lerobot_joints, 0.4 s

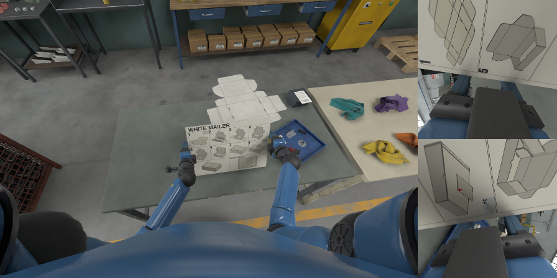R joints 24 -2 90 44 -41 -144, 583 -325 141, 85 12 -50, 50 8 86, 66. L joints -27 -12 99 -47 -43 -32, 517 119 138, 86 13 -50, -50 -7 -86, 66. Torso joints 803. Base. Head 0 58. Camera 99 0 915, 53 0 -85, 0 -100 0
{"right_j1.pos": 23.7, "right_j2.pos": -1.9, "right_j3.pos": 89.6, "right_j4.pos": 43.9, "right_j5.pos": -41.1, "right_j6.pos": -143.6, "right_grip.pos": 70, "left_j1.pos": -27.0, "left_j2.pos": -12.0, "left_j3.pos": 98.8, "left_j4.pos": -47.4, "left_j5.pos": -43.1, "left_j6.pos": -31.8, "left_grip.pos": 70, "t1.pos": 803.4, "forward.pos": 0.0, "left.pos": 0.0, "turn_left.pos": 0.0, "pan.pos": 0.0, "tilt.pos": 58.1}

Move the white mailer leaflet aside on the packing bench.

{"right_j1.pos": 11.4, "right_j2.pos": -1.9, "right_j3.pos": 94.3, "right_j4.pos": 27.0, "right_j5.pos": -37.2, "right_j6.pos": -121.3, "right_grip.pos": 70, "left_j1.pos": -13.1, "left_j2.pos": -9.8, "left_j3.pos": 102.4, "left_j4.pos": -28.1, "left_j5.pos": -37.8, "left_j6.pos": -57.1, "left_grip.pos": 70, "t1.pos": 803.6, "forward.pos": -0.1, "left.pos": 0.1, "turn_left.pos": 0.0, "pan.pos": 0.1, "tilt.pos": 58.1}
